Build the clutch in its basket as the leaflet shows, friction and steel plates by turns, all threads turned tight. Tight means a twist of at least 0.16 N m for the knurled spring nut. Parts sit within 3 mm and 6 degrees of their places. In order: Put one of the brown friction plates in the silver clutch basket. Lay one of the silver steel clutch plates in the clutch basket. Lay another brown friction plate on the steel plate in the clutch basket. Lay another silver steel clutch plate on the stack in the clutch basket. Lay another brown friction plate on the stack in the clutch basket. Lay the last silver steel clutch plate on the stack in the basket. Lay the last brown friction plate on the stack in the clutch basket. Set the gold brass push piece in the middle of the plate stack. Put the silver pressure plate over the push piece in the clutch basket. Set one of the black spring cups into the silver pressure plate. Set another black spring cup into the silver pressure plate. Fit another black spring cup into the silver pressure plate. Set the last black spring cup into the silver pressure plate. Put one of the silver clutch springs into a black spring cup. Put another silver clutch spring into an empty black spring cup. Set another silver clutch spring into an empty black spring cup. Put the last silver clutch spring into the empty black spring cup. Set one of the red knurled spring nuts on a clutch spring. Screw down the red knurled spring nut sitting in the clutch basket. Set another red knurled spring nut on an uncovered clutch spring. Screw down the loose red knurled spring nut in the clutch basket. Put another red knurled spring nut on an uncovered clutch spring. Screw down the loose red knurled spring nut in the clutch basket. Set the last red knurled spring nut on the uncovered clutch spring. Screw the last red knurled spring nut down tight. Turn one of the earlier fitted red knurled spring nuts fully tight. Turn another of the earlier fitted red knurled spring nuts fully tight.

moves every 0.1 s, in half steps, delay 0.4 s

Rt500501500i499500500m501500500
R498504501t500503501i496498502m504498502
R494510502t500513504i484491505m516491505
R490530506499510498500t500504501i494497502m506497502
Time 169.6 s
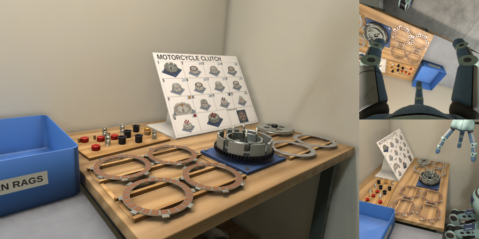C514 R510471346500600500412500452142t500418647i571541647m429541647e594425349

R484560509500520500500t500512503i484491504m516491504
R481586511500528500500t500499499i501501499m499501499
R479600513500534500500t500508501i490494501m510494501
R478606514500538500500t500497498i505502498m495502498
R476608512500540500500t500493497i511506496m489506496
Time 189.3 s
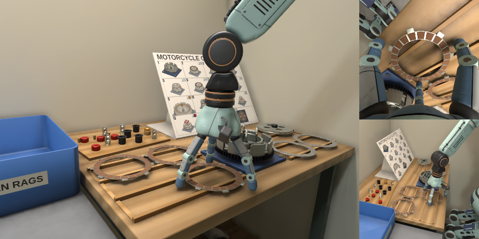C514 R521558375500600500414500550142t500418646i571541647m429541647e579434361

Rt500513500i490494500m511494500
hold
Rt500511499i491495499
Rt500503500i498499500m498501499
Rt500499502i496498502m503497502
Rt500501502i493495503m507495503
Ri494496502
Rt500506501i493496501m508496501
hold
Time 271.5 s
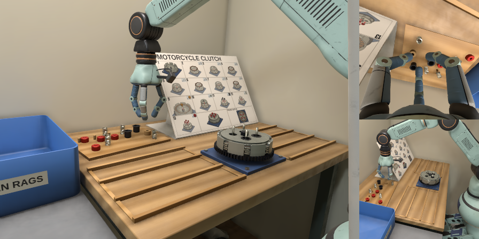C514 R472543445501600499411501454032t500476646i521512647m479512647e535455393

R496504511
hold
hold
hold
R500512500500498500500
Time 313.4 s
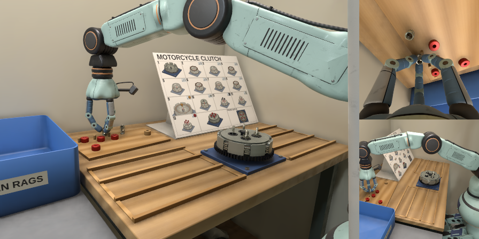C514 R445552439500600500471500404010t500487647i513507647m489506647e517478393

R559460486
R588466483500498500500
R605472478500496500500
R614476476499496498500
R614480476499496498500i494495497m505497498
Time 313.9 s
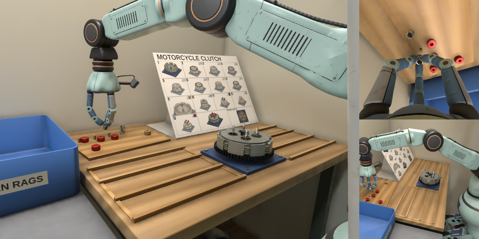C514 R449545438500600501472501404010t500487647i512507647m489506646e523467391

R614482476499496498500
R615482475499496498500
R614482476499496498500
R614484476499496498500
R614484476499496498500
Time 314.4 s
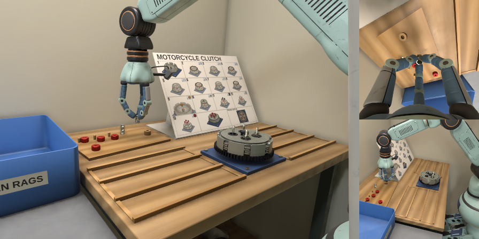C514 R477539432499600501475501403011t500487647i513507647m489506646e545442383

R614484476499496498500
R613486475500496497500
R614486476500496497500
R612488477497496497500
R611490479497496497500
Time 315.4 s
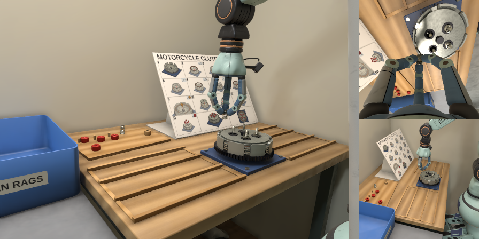C514 R538531418499600501482500402011t500487647i513507647m489506647e580422356

hold
hold
hold
R500502503
R500504503498498501500
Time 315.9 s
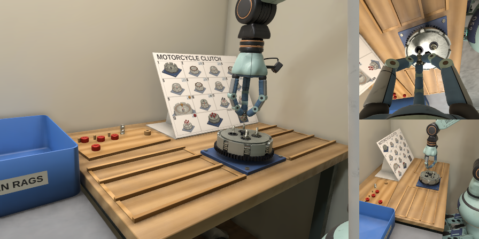C514 R545532417500600501484501401011t500487647i513507647m489506647e581422354

R500506503
R500508500
R500512500
R500516500
R500522500
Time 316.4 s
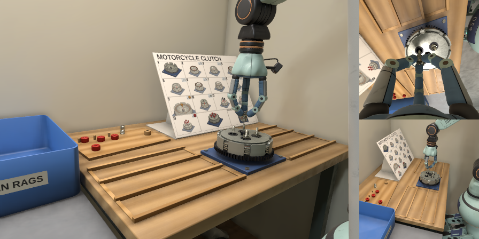C514 R545532417500600500484500401011t500487647i513507647m489506647e581422355

R500526500
R500526500
R500526500
R500522500
R500518500
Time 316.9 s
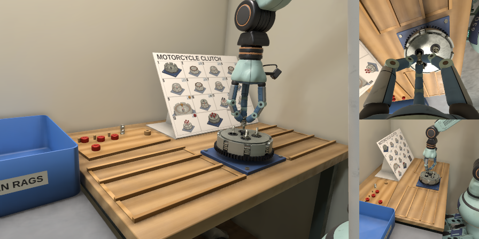C514 R545536417500600500484500401011t500487647i513507647m489506647e580422357

R500512500
hold
hold
Rt500504498i495497498m503498499
Rt500501499i498499499m501499499
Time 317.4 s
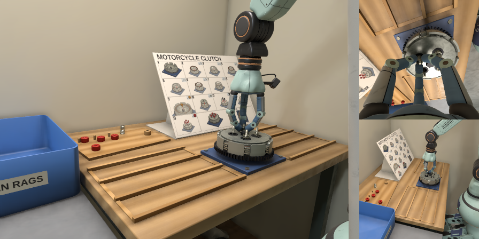C514 R545543417500600500485500401011t500487647i513507647m489506647e577423361

Rt500499500i501501500m499501500
Rt500497500i503501500m497502500
Rt500495500i505502500m496503500
Rt500494500i505503500m496503500
Rt500497500i502501500m497502500
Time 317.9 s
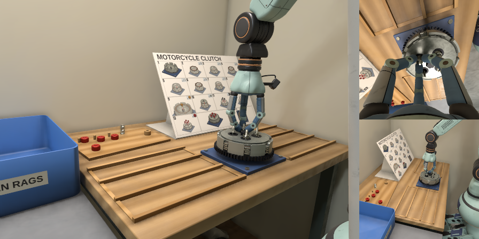C514 R545543417500600500485500401012t500486647i513508647m488506647e577423361

hold
Ri499500500
hold
hold
R496480501500502500500t500499500i501501500m499501500
R487460503500504500500
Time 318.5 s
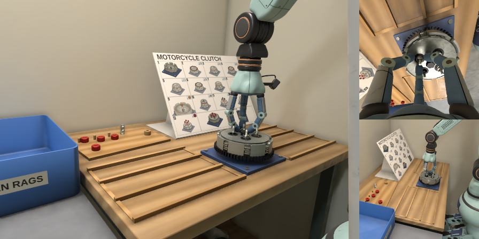C514 R545543417500600500485500401023t500481647i517510647m484510647e577423361

R464454510502510499500
R436458521500516500500m499500500
R411472531499522498500
R394486536500524500500
R387498537500526500500
R387506537500528500500
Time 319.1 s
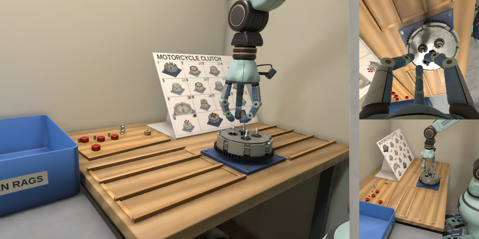C514 R538534419500600500477500403025t500480647i518511647m483510647e578423360

R387512537500530503500
R387516537500530503500
R388520535501530502500
R388524535501530502500
R388526535501530502500
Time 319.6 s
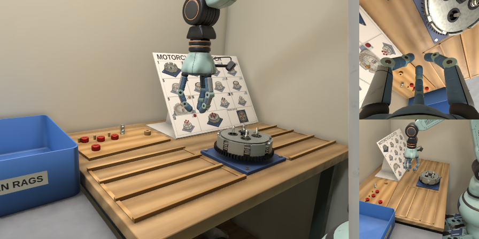C514 R508533429501600500454500411025t500480647i518511647m482510647e562431376

R389528537501530502500
R392532537501528502500
R395534535500526503500
R418528528500524503500
R443522520501522502500
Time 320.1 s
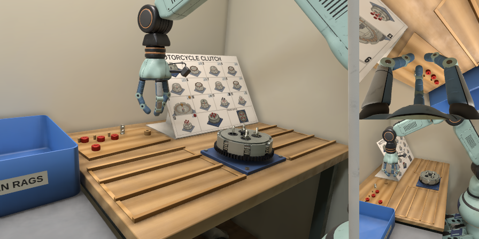C514 R478538439501600500431501428025t500480647i518511647m482510647e540447388

R465516512501516502500
R480510507501510502500
R493504504
R498502501
hold
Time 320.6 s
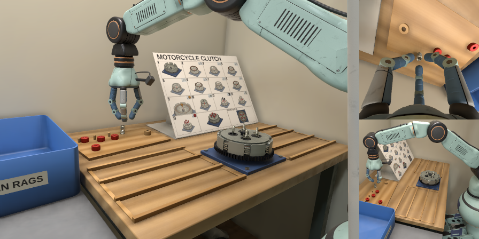C514 R458545445501600499417500444025t500480647i518511647m482510647e526467395

hold
R500510500
R498518501501500502500
R498526501
R501528502
R501522502
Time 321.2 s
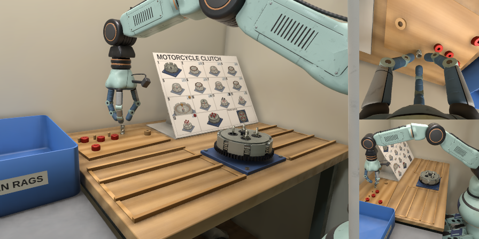C514 R457546446500600500416500445025t500480647i518511647m482510647e525468395

R500512500
hold
hold
hold
Rt500506500i495497500m505497500
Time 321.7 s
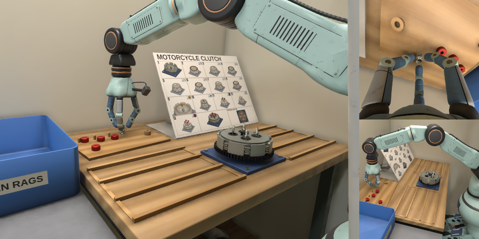C514 R457552446500600500416500445025t500480647i518511647m482510647e524469396

hold
Rt500506500i495497500m505497500
Rt500506499i495497499m505497499
Rt500506499i495497499m505497499
Rt500502499i498499499m502499499
Rt500504498i494496497m506497497
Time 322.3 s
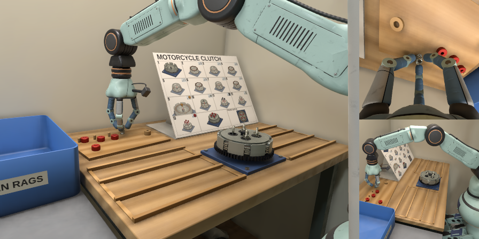C514 R457552446500600500416500445016t500485647i514509647m486508647e524469396

Rt500505497i493496496m506496496
hold
Rm506497497
Rt500504498
hold
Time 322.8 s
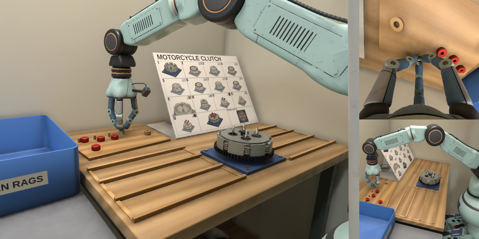C514 R457552446500600500416500445011t500488647i512507647m488507647e524469396

hold
R500482500
R504462499
R525454489499498498500
R551460477499496498500
R579466466500492500500
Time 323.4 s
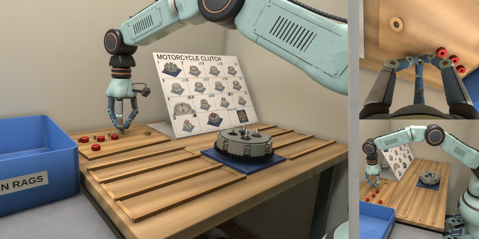C514 R457551446500600500416500445011t500488647i512507647m488507646e525469395

R597472459500490500500
R604474456500488500500
R601476455499488498500
R601478455499488498500
R604480456499486498500
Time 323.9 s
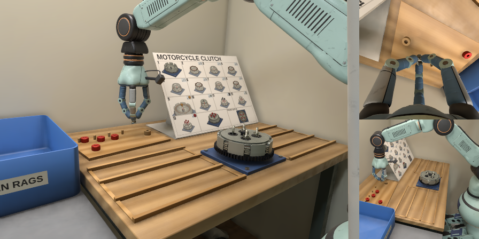C514 R473541439499600500419500441011t500488647i512507647m488507646e538450389

R606480454499486498500
R604482456499486498500
R603482457499486498500
R604482456499486498500
R604484456499488498500
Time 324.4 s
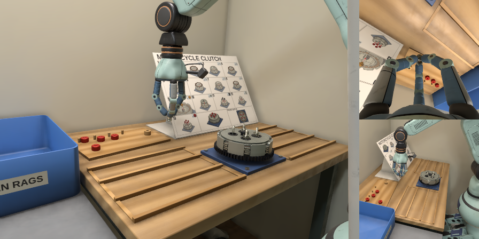C514 R501535427499600500427500432011t500488647i512507647m488507646e558432377

R600488457500488497500
R579492466500488497500
R554494477499490498500
R532500485497492497500
R519502492
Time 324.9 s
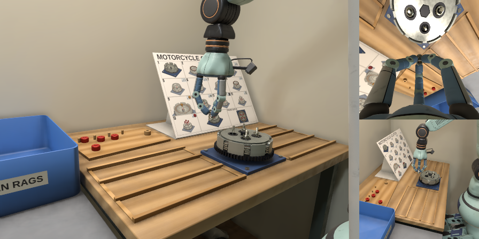C514 R529532415499600501436500423011t500488647i512507647m488507646e577423360

R509502498499498498500
hold
hold
hold
R498502501
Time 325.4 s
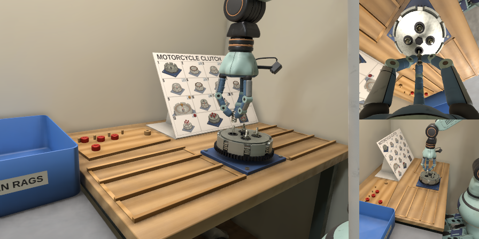C514 R538531411500600500441500419011t500488647i512507647m488507646e582422354

R498504501
R500504500503500500500
R500506500
R500512500500500500500
R500518500
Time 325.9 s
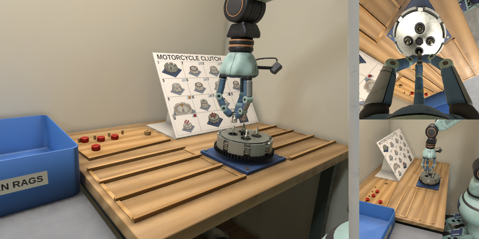C514 R537532411500600500441500419011t500488647i512507647m488507646e582422355

R500522500
R502526499
R500526500
R500526500
R500524500
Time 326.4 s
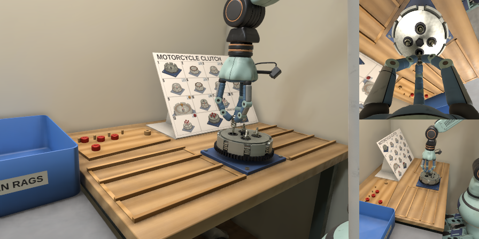C514 R537536411500600500441500419011t500488647i512507647m488507646e580422356

R500518500
R500510500
hold
hold
hold
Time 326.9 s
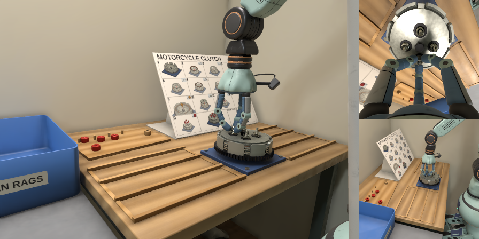C514 R537542411500600500441500419011t500488647i512507647m488507646e578423360

Rt500502499i497499498m503499499
Rt500499500i499500500m501500500
Rt500498500i502501500m498501500
Rt500496500i504502500m496502500
Rt500494500i505502500m495503500
Ri503502500m497502500
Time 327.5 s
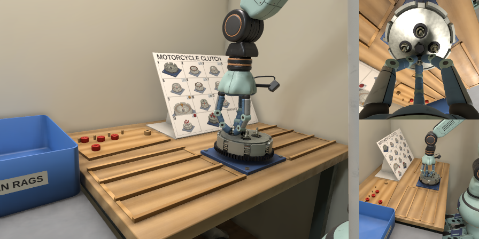C514 R537542411500600500441500419012t500487647i513508647m488507647e577423360

Rt500497500i501501500
hold
hold
hold
R487490500t500496500i504502500m496502500
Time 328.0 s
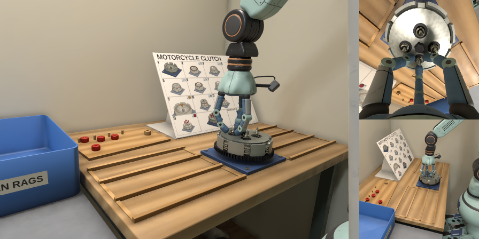C514 R537542411500600500441500419023t500481647i517510647m483510647e577423360

R472482501
R448486497500498500500
R426494497
R407500499498498501500
R392502497
R390504497500498500500
R390506497500496500500
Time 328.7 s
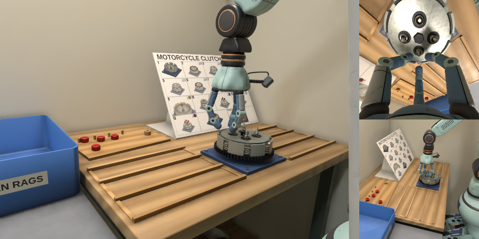C514 R529540411500600500441501419030t500477647i520512647m480511647e575424362

R391506496500496503500
R391506496
R391506496500498503500
R390508497498496501500
R391510499
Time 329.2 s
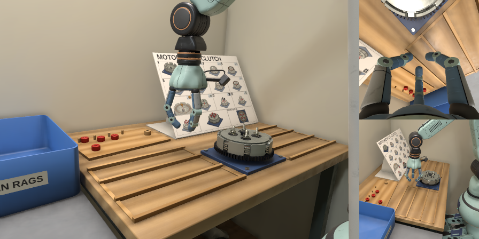C514 R500540410501600500443501418031t500477647i521512647m480512647e558430372

R392510497501498502500
R391512496501498502500
R397512496500496503500
R416512498
R442510500501498502500
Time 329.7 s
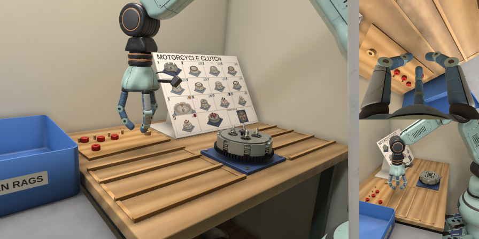C514 R471542409501600500445500416031t500477647i521512647m480512647e538443377

R466508500
R482506500
hold
R497500500
R500500500
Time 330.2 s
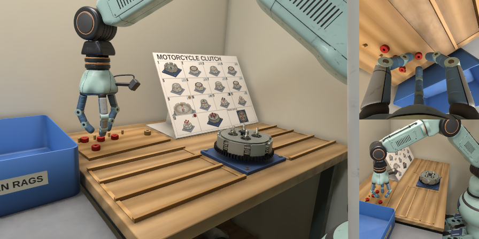C514 R449545409501600500447500415031t500477647i521512647m480512647e524455378

hold
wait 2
R501514502
R500530503
R500544503
R500546500
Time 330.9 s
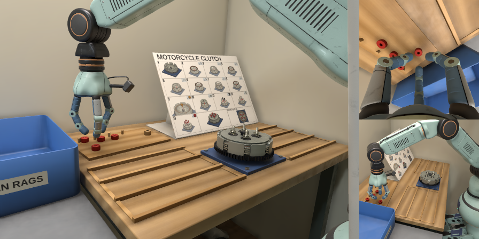C514 R447546409500600500447500415031t500477647i521512647m480512647e523456378

R502534499
R500520500498500501500
R500510500
hold
hold
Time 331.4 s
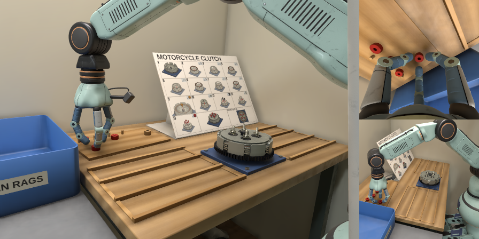C514 R447555409500600500447500415031t500477647i521512647m480512647e521459380

Rt500505500i495497500m505498500
hold
Rt500505500m505497500
Rt500505500i495497500m505497500
Rt500505500i495497500m505497500
Rt500505500i495497500m505497500
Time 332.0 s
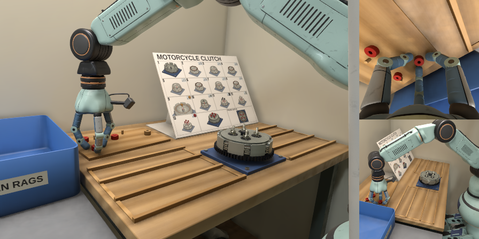C514 R447556409500600500447499415027t500479647i519511647m481511647e521460380

Rt500503499i496498498m504498498
Rt500506496i492495495m508495495
Rt500509494i488493492m512493492
Rt500509495
Ri489495494m511494494
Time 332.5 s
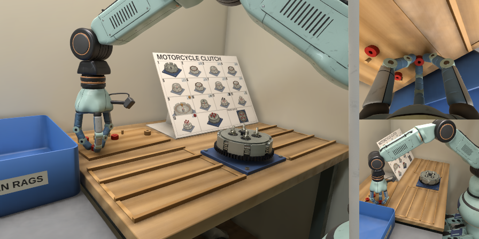C514 R447556409499600500447499415018t500483648i515509648m485508648e521459380

Rt500508497
hold
hold
R513490500502498499500
R528476499
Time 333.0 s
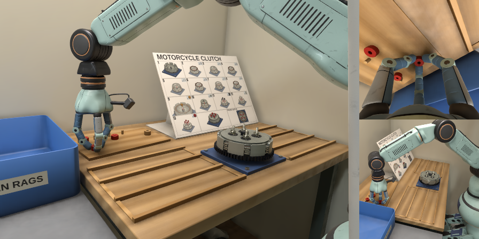C514 R447556409499600500447499415016t500484646i514508646m486508646e521460380

R552470500500492500500
R574470500500486500500
R593470501500482500500
R606468501499480498500
R612468499499478498500
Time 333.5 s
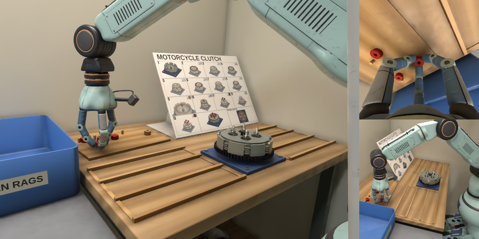C514 R453552409500600500450500413016t500484646i514508646m486508646e526454379

R612470499499476498500
R613472500500474497500
R612474501500474497500
R613474500500474500500
R615474502499474498500
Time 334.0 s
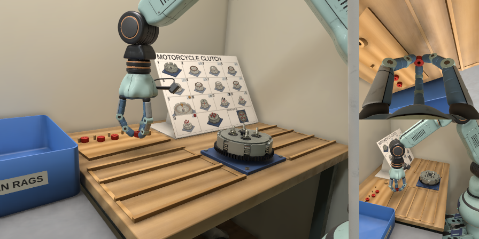C514 R482544409499600500468500405016t500484646i514508646m486508646e547436375

R615476502500474497500
R613478500500474497500
R616478500500474497500
R616480500499476498500
R615486502499478498500
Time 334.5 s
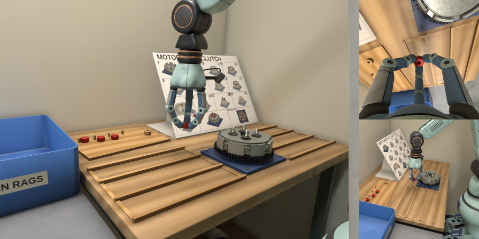C514 R512538409499600500491500400016t500484646i514508646m486508646e569426366

R609490501500478497500
R588494501500478497500
R562500502500480497500
R535508501500486497500
R517510501502492499500
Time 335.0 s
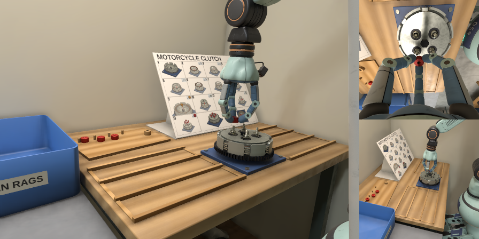C514 R543534409499600500514500401016t500484646i514508646m486508646e584421351

R507506502
hold
R500500500499500498500
hold
hold
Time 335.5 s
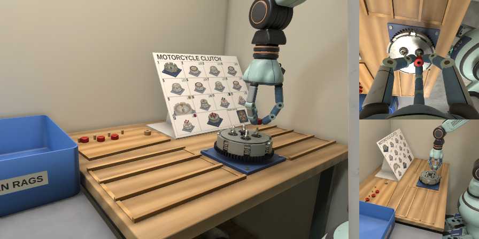C514 R552535409500600501525501403016t500484646i514508646m486508646e585421347

R500502500
R501504502
R501506502500500503500
R500506500
R502508499
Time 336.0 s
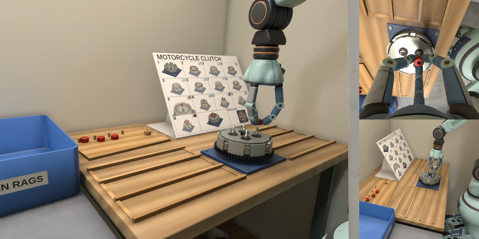C514 R552535409500600500525500403016t500484646i514508646m486508646e584421348

R500510500t500509496i490495496
R500510500
R500508500
R500508500
R500506500
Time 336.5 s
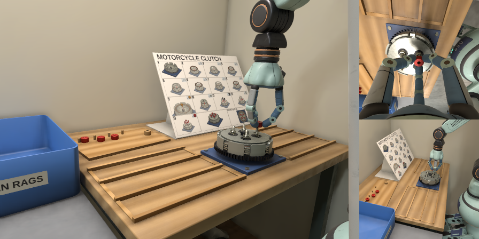C514 R553537409499600500525500403016t500484646i514508646m486508646e584421349

hold
hold
R500500500500548497500
R500500500500594497500
R499500498500612500500
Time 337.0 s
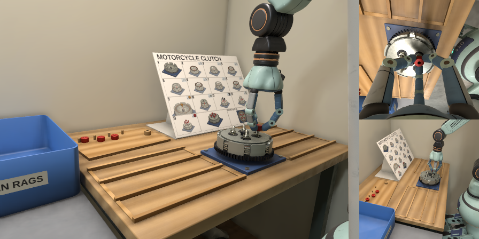C514 R552539409499600500525500403016t500484646i514508647m486508646e583421350

R499500498500612500500
R499500498500612500500
R499500498500612500500i489495494
R499500498500610500500
R497500500500612500500
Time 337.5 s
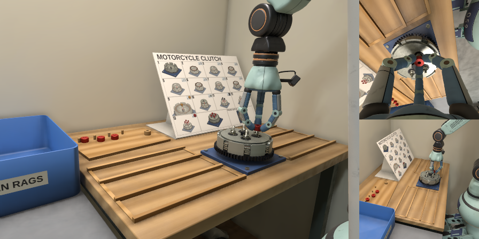C514 R552539409500600500452500412016t500485646i514508647m486508646e583421350

R498500501500612500500
R498500501500612500500
R498500501500612500500
R498502501500612500500
R498502501500612500500
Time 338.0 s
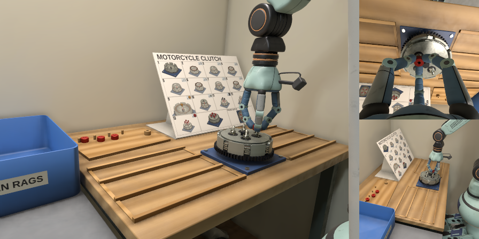C514 R552539408500600500400500497016t500484646i514508646m486508646e583421350

R498500501500612500500
R498498501500612500500i489497495
R498498501500612500500
R500498503500612500500
R500498503500612500500
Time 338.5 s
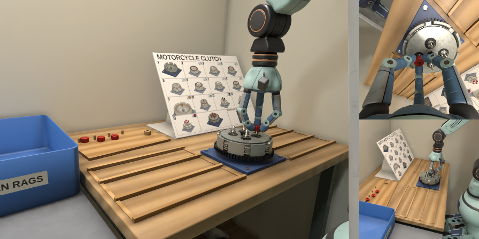C514 R552539408500600500448500585016t500484646i514507646m486508646e583421350

R500498503502610499500
R500498503502612499500
R500498500500612500500
R501498502500612500500
R501498502502612499500
